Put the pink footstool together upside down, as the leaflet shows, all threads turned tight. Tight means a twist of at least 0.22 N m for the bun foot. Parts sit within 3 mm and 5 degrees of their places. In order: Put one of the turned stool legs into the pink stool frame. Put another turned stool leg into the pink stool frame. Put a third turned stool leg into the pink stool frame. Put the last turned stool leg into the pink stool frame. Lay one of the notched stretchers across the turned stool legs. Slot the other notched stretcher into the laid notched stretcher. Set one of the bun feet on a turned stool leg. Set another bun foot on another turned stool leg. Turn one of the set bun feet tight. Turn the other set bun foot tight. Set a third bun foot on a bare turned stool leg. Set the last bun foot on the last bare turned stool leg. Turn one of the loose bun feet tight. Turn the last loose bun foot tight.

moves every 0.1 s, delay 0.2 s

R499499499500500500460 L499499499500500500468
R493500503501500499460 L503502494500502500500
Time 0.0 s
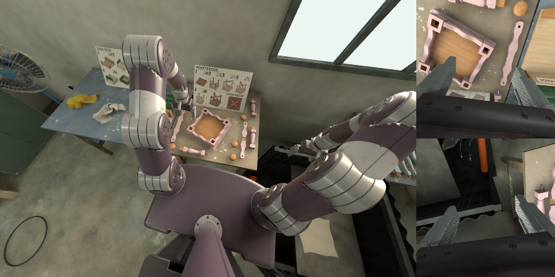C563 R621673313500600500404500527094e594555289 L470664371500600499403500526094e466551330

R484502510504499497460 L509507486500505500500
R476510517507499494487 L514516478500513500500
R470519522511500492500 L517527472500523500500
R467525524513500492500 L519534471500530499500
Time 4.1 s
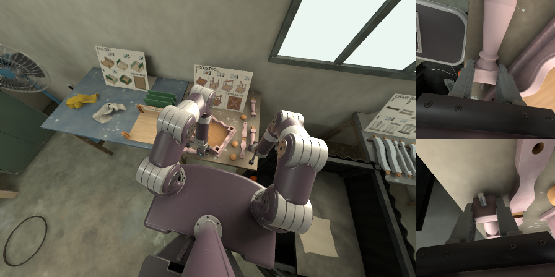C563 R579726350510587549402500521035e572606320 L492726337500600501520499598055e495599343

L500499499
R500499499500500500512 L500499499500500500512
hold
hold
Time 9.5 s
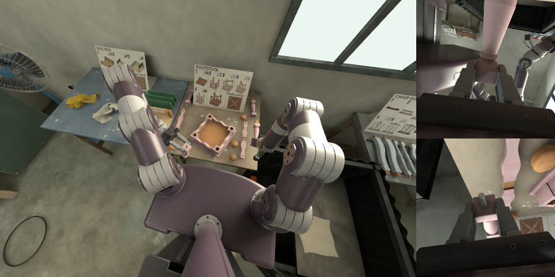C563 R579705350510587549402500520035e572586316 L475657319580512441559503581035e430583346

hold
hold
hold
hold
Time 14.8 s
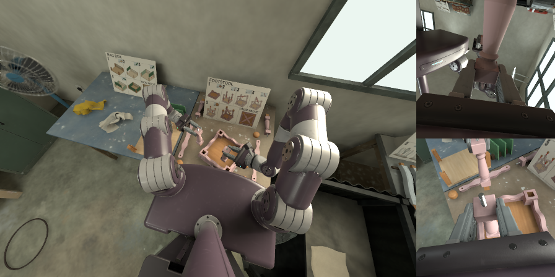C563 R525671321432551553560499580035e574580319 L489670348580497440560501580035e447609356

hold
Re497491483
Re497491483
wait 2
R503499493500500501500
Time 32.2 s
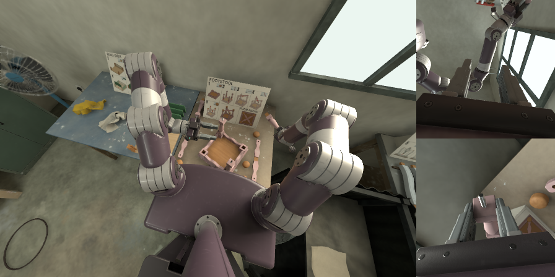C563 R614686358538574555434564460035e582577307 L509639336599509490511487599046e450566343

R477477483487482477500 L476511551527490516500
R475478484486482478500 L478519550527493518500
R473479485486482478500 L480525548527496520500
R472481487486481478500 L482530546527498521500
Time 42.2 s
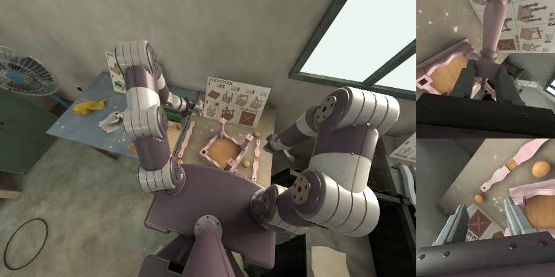C563 R589677330515595528417528452060e573558294 L491664374568572517560433544035e454558339

R509513497495512505500 L502499482490500496500
R506510497495509503500 L501500485492500497500
R506510497495509503500 L501499486492499497500
R506512498495509503500 L502499487492499498500
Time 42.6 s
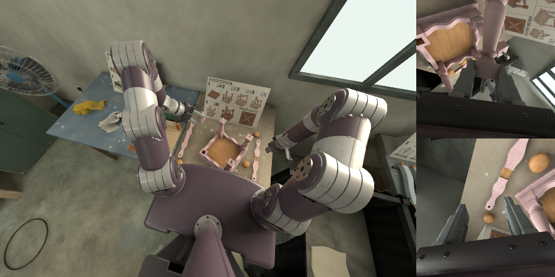C563 R595686328508599514403511477060e582563303 L492663363574567503553439559035e452559339

R507511499496509504500 L502499487492500498500
R509515498493513505500 L503500481489501497500
R514523496488522507500 L504502470481501496500
R516526496489527505500 L504505463474502497500
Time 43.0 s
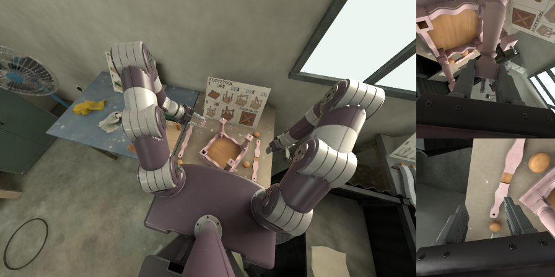C563 R598692328502600506401503490060e589567311 L493663357576565495551445567035e451560340

R513518500499523500500 L504507462472504499500
R507508502505514496500 L503508465473506501500
R503502501505506496500 L501508471475507502500
R500499500502502498500 L499508478479507503500
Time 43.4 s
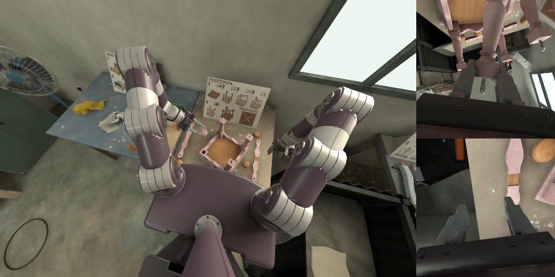C563 R603701327498600497403498523060e594576313 L495666342577556469552472581035e452567344

L499507486484506503500
L500505493489504503500
L500502497495502502500
L500500498499501500500
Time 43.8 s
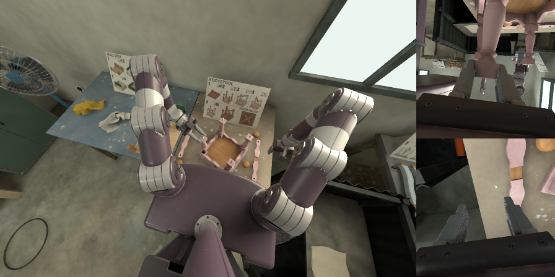C563 R604701327500600500404500526060e594576313 L495669335571547447561498580035e455575349

hold
hold
hold
hold
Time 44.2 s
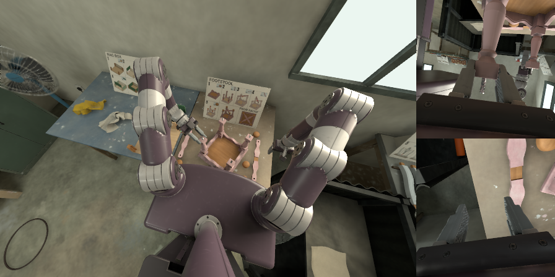C563 R604701327500600500404500526060e594576313 L495670335570546445562501579035e455576350

hold
R499500499 L499499500
hold
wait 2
L500500498500500501500
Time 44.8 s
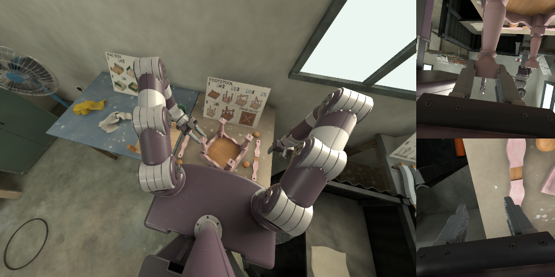C563 R604701327500600500404500526060e594576313 L494670335570546445562501579035e455576350

L500502498501500502500
L500504498502500502500
L500504499
L500504499
L500505499500500501500
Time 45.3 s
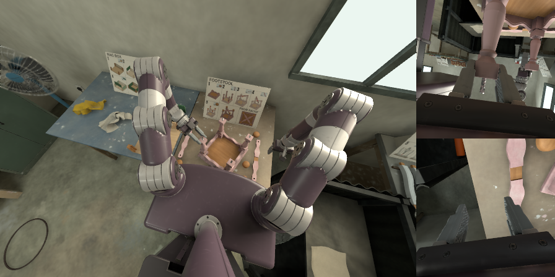C563 R604701327500600500404500526060e594576313 L495671334568549446562501579035e455576350

L500505499
L500505499
L500505498
L500505499
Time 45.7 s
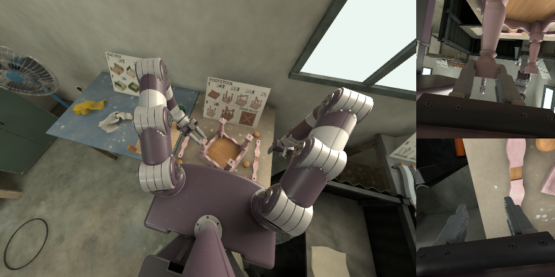C563 R604701327500600500404500526060e594576313 L495674335568550446562501579035e456578350

L500505499
L500505499
L500505499
L500505499
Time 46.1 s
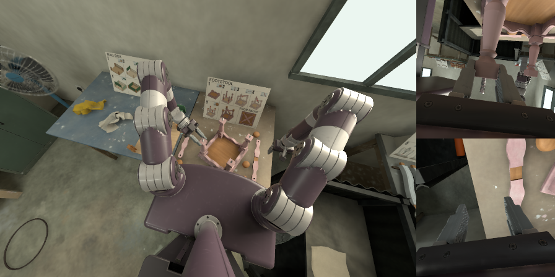C563 R604701327500600500404500526060e594576313 L495676334568550446562501579035e456580351

L500504498
L500504498
L500505499
L500505499
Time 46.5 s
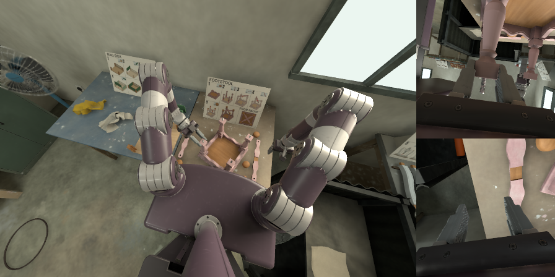C563 R604701327500600500404500526060e594576313 L495678334568550446562501579035e456582352

L499505499
L500499499
hold
hold
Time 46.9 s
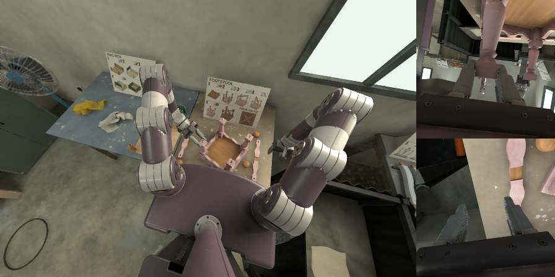C563 R604701328500600500404500526060e594576314 L495680335568549446562501579035e455584353

hold
hold
hold
L500499499500500500525
hold
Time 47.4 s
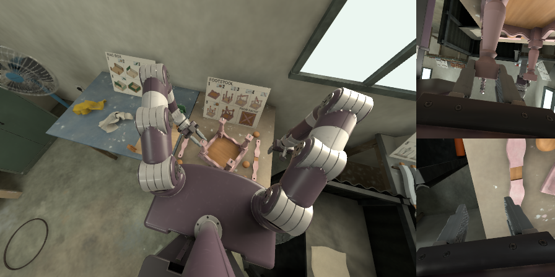C563 R604701327500600500404500526060e594576313 L495679334568549446562501579035e456583352

hold
hold
R494500503500500500504 L498493500
R485501509 L495480502
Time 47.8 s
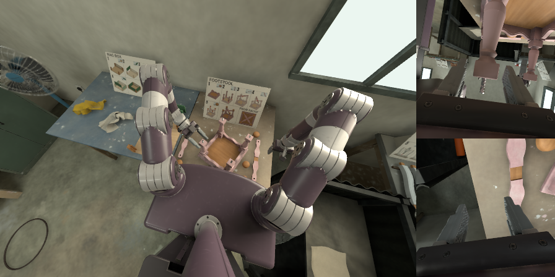C563 R604701327500600500404500526060e594576313 L495679334568549446562501579060e456583352

R476508515 L492467505500498501500
R469521520 L489458508499495503500
R469528521 L486453510498490506500
R473526518501500501500 L483451513496485510500
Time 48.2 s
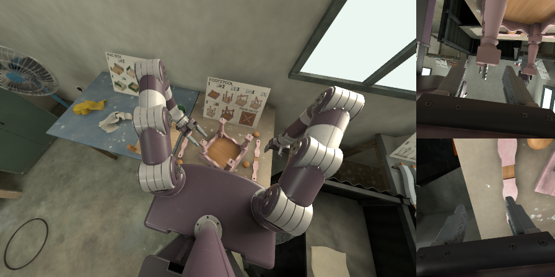C563 R596704332501600499404501526064e587580319 L492670336569550448560502580060e453572347

R482518511 L480458515495479514500
R492508504 L477471516494473517500
L476488516493470519500
L477506514492469520500
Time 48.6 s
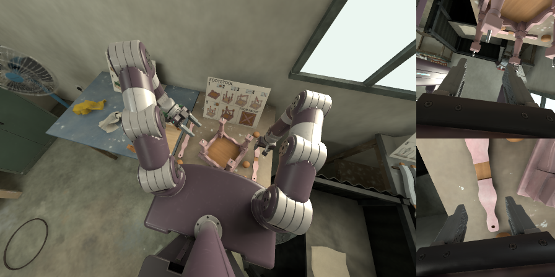C563 R587714339500600500404500526064e581588324 L485652342571560463536515592060e449553333

L478520513493469521500
L479530511493469522500
L480538509493469522500
L481543507494468521500
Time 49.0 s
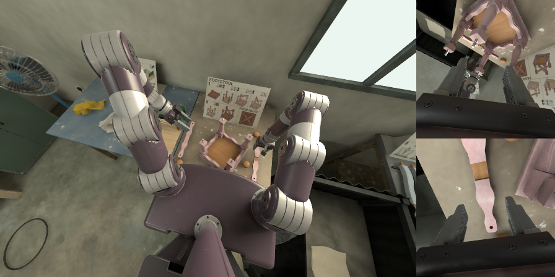C563 R587714340500600500404500526064e581588325 L475656349561578486485529595060e447549328

L481546506494468521500
L482549504493469522500
L483548503493469522500
L484545501494469522500
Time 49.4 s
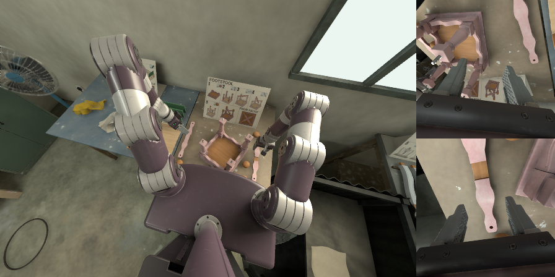C563 R587714339500600500404500526064e581588325 L467675353538593501436526573060e450556336

L487537499494471521500
L491524497495476518500
L495512498497484512500
L498504499499493506500
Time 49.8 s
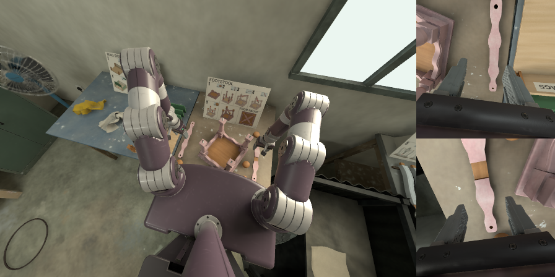C563 R587714339500600500404500526064e581588324 L461693353508600500407507536060e458567344

hold
hold
R500512499500501500500
R500524499
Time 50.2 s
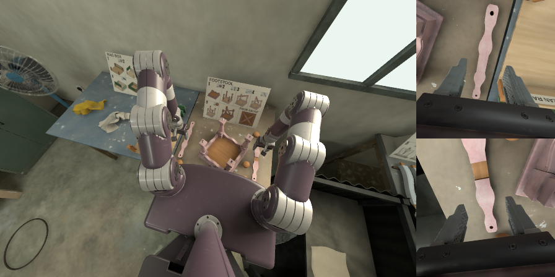C563 R587714339500600500404500526064e581588324 L460695353500600499404500526060e460568345

R501527500
R501523500501500499500
R500517499
R500511499
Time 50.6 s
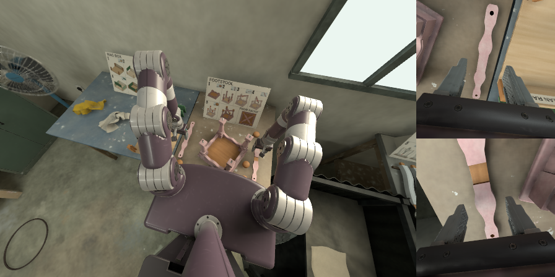C563 R587724339500600500404500527064e582598326 L460695353500600499404500526060e460568345

R500505499
hold
hold
R500499500500500500460
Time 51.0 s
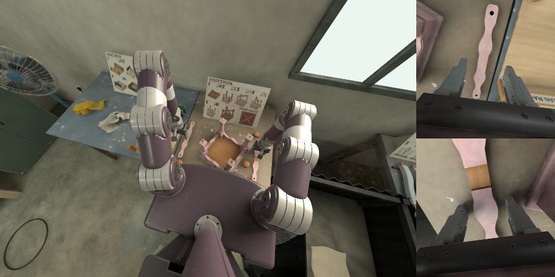C563 R587728339500600500404500527064e582602327 L460695353500600499404500527060e460568345

R500500499500500500460
R500500499500500500460
R500499499500500500463
hold
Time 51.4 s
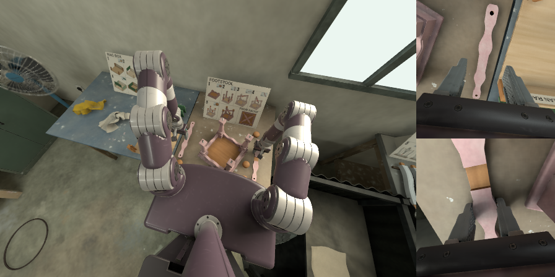C563 R587728339500600500404500527037e582602326 L460695353500600499404500527060e460568345

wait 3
R501484498 L498497499500500507504
R502469497 L497498499499500512500
R502457497500502500500 L498513498499500511500
R501450496499504500500 L499530499500500506500
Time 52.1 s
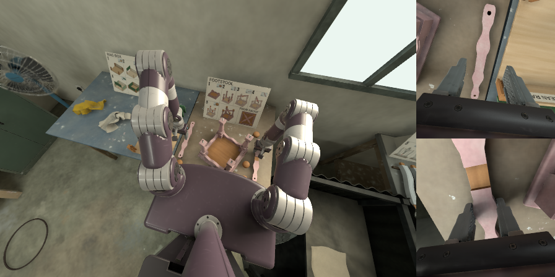C563 R587722339501600501404500527037e582596326 L459694353491600498404492527064e464568345

R499445496499506500500 L499534499
R496445496499508501500 L499530499
R493445496499509501500 L500524500501500497500
R491445496499510500500 L502520500501500493500
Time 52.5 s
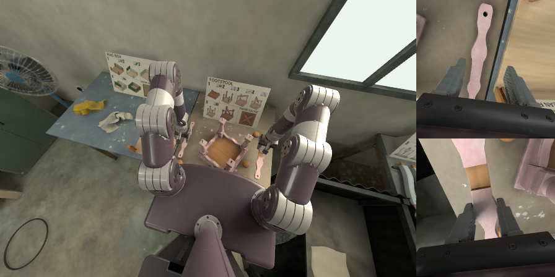C563 R587700338501600501406500535037e580575320 L458708353485599498405487527064e466581348

R487445496499513500500 L503513499501500490500
R482447496500515501500 L502506499501500489500
R476450497500517501500 L501501500501500493500
R471453498499520501500 L500499499501500497500
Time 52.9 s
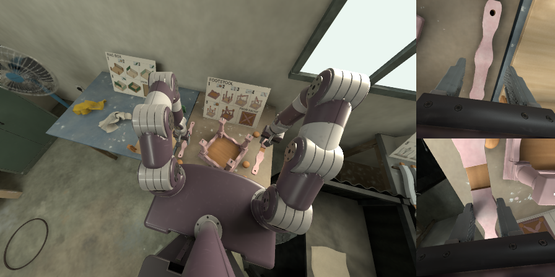C563 R582677337501600501415500552037e572555309 L460714353498600498404498526064e461587346

R465459499499523501500
R458466500499526501500
R452477502499529501500
R448489504500530501500
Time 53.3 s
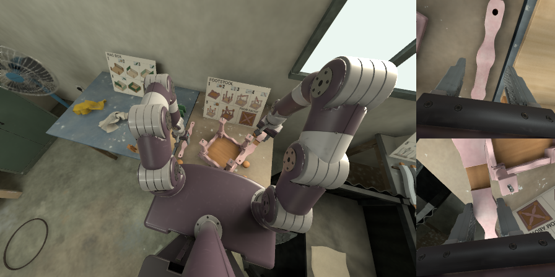C563 R567659337501600500436500577037e561543299 L460714353501600499404501526064e459587345

R448505505500530501500
R452517506500528502500
R465523507500522502500
R478522506500515501500
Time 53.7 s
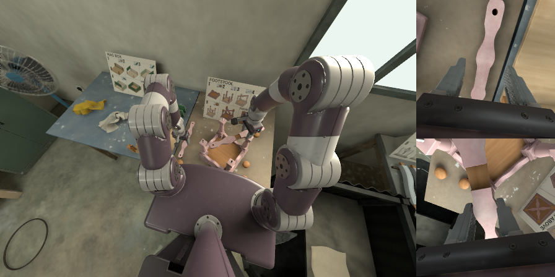C563 R546660340501600500475501597037e549545301 L460714353501600499403501526064e460587345

R490514503501508501500
R497505499
hold
hold
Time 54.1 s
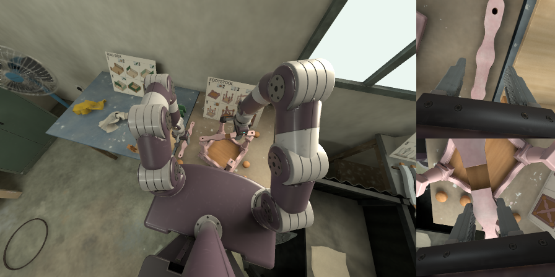C563 R540667341500600500489500599037e546549306 L460714353501600499404501526064e460587345

L501500499
hold
R501500499
R501502499
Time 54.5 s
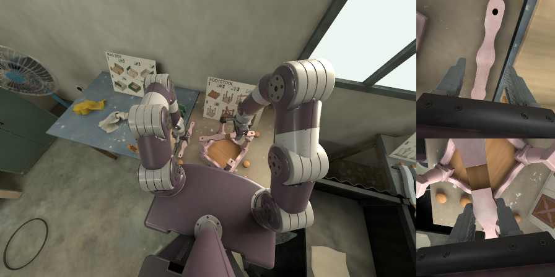C563 R540667341500600500489500599037e546549306 L460714353501600499403501526064e460587345

R502504500
R502505500
R501505499
R500505499
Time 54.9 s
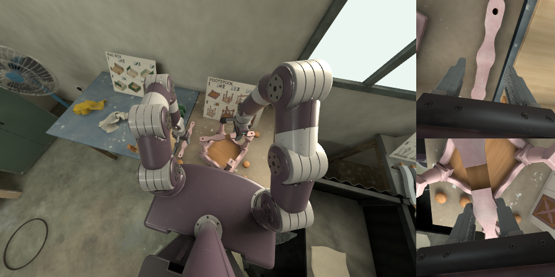C563 R541669342500600500489500599037e546551307 L460714353501600499404501526064e460587345

R500505499
R501504498
R501504498
R501505499
